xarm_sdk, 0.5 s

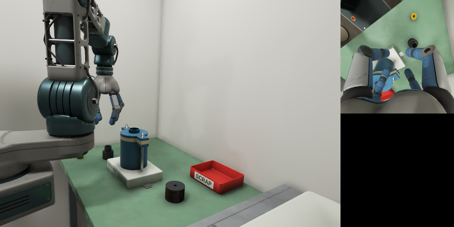R 418 91 187, 0 -1 -100, 100 -2 0, 61, tips 0 -38 157, 41 0 158, 0 42 158, -41 0 158. Base. Camera -60 -621 375, 75 63 -19, 65 -76 5
arm.set_servo_cartesian([418.3, 91.0, 187.2, 179.7, 0.4, 88.8])
arm.set_gripper_position(323)
arm.move_thumb(0.0, -38.2, 157.3)
arm.move_index(40.6, 0.0, 157.8)
arm.move_middle(0.0, 41.7, 157.9)
arm.move_ring(-41.2, 0.0, 157.7)
base.move(0.0, 0.0, 0.0)

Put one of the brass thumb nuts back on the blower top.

arm.set_servo_cartesian([391.5, 200.3, 104.8, 179.8, 0.0, 140.0])
arm.set_gripper_position(208)
arm.move_thumb(0.0, -28.6, 157.4)
arm.move_index(28.5, 0.0, 157.4)
arm.move_middle(0.0, 29.5, 157.4)
arm.move_ring(-29.0, 0.0, 157.3)
base.move(0.1, 0.0, 0.0)
